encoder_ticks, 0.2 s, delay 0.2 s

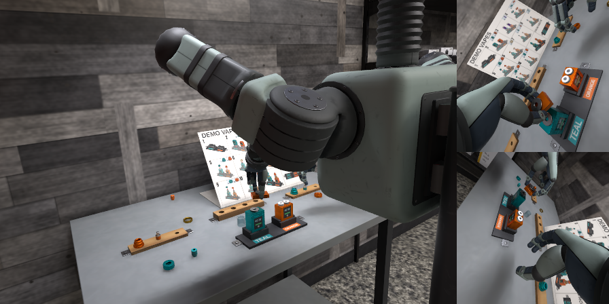R joints 124 61 39 128 27 2 -88, 405 -178 117, 0 0 -100, 54 84 1, 40, tips 13 13 105, 20 66 106, 5 66 106, -8 34 55. L joints 121 16 55 133 50 30 -4, 405 39 132, -1 0 -100, -92 38 1, 25, tips 13 -20 104, 20 -57 105, 6 -58 105, -9 -36 47. Torso joints 807. Base. Camera -240 497 451, 85 -48 -24, -50 -86 -7
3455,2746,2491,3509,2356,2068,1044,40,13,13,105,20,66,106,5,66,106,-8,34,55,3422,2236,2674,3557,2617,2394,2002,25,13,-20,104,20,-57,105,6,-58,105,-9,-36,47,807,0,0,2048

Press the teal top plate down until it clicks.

3503,2799,2431,3362,2406,1803,758,40,13,13,105,20,66,106,5,66,106,-8,34,55,3390,1905,2746,3364,2832,2271,2460,11,13,-34,101,19,-49,104,5,-51,103,-9,-36,47,806,0,0,2048
